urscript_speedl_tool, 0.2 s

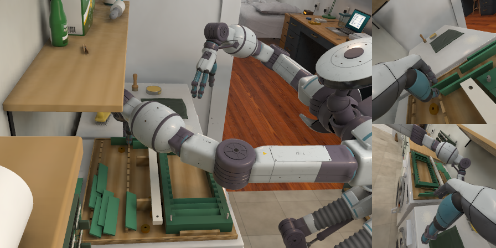R 126 631 1484, 0 100 0, -47 0 -88, 119, tips 21 -14 152, 34 130 154, 9 130 155. L -173 774 1276, -1 100 8, 10 8 -99, 16, tips 21 -40 153, 29 -76 155, 6 -76 154. Base. Camera 825, 3 48 88, 100 -7 0

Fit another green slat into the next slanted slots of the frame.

speedl(in_tool([0.000, 0.000, 0.000, 0.00, 0.00, 0.00]), a=5) # right
rq_move(0) # right
set_thumb([0.000, 0.000, 0.000]) # right
set_index([0.000, 0.000, 0.000]) # right
set_middle([0.000, 0.000, 0.000]) # right
speedl(in_tool([0.001, 0.004, 0.001, 0.00, 0.00, 0.00]), a=5) # left
rq_move(220) # left
set_thumb([0.000, 0.000, 0.000]) # left
set_index([0.000, 0.000, 0.000]) # left
set_middle([0.000, 0.000, 0.000]) # left
set_base([0.000, 0.000, 0.00])
